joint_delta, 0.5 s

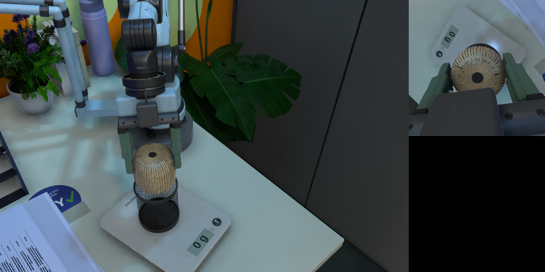R joints 4 -41 94 3 68 -8, 265 -8 931, 38 3 -92, 6 -100 0, 71. Camera 734 31 1414, -74 8 -67, 10 100 1

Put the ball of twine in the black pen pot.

R498508525497500504497
